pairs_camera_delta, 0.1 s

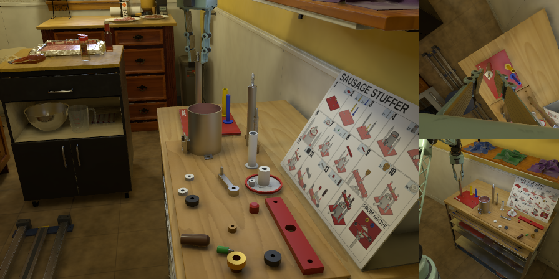R -42 -302 1370, 1 91 41, 87 20 -45, 36. Base. Camera 1378, -1 -91 -41

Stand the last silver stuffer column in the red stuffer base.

position x=+1 y=-40 z=-20 rotation rx=+0.0 ry=-0.9 rz=-0.4 | base forward=+0 left=+0 turn_left=+0.0
